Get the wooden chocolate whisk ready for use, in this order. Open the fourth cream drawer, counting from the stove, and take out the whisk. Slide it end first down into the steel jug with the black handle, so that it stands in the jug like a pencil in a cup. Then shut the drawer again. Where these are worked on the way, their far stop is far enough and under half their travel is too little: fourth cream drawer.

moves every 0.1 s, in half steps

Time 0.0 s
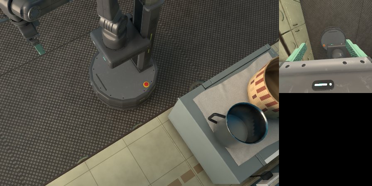C570 R414715379500600500446500584110e474682445

R500502500500500500492
R507518496495498499500
R517544490487494498484
R527568483480490498500
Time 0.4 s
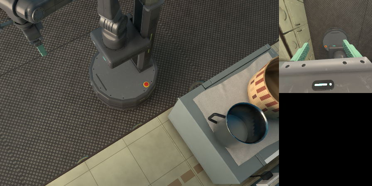C570 R416721377501600494444506582094e476682447

R535586477475486497492
R540594473474486495500
R543594471475488494492
R546592472477490493500
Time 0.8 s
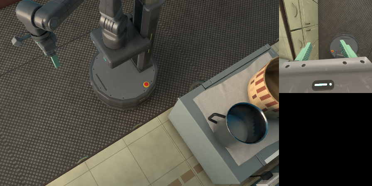C570 R424739372506597477437521575078e481681456

R550592470479490492491
R554590470482492490500
R556586469484494489492
R559584469486494488500
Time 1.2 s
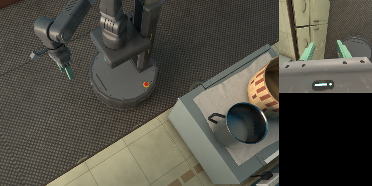C570 R436759365515592465435536567061e482681457

R560584468487494487492
R565580468489496486500
R568578466491498485492
R571574466492498484500
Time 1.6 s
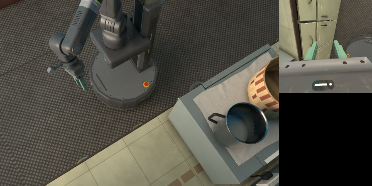C570 R452779357527586457438550561045e480681452

R573572465494498483492
R575570466494498483500
R577568465497498483492
R578566467499500482500
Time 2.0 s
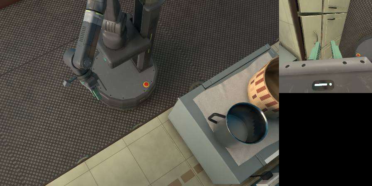C570 R469794349538581455444559559029e477683440

R580564466499500482500
R581564467498500485500
R583564466500500484500
R583562466500502484500
